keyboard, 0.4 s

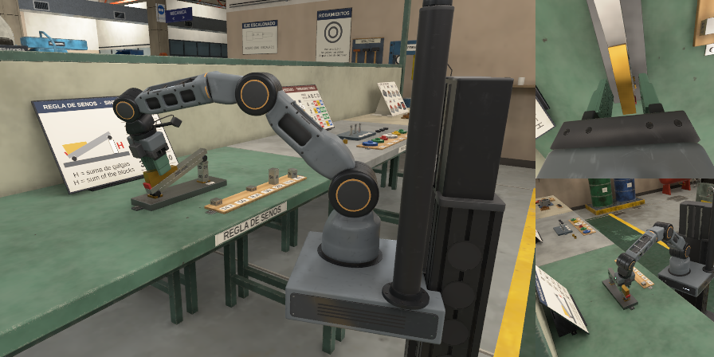R -308 261 1039, 21 94 27, 80 -1 -60, 42. Base. Camera 363, 0 27 96, 100 0 0

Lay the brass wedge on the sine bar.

> d33 r72 s12 k2 j2 z40
